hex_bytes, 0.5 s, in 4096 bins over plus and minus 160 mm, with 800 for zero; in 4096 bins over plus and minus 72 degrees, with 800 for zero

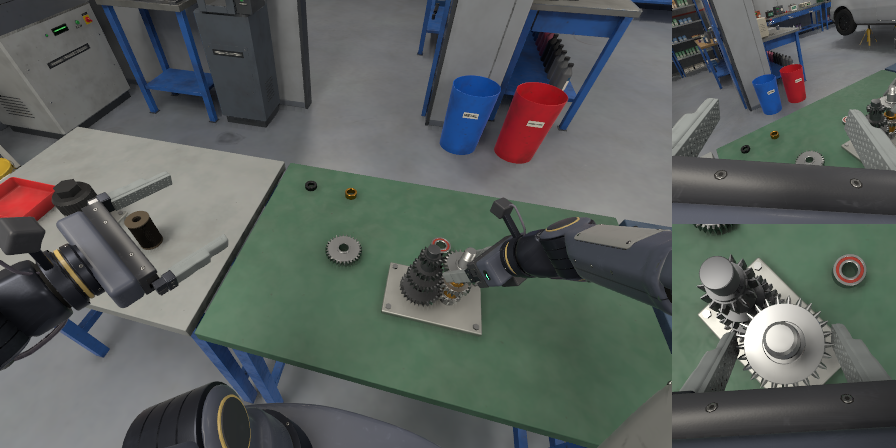R 259 548 371, -32 84 44, 81 0 58, 81. L -189 307 290, 66 7 75, 70 30 -65, 110. Base. Camera 700, 0 75 66, 100 0 0

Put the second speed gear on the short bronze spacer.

7538039108008008005BE800800800800800800000800800800
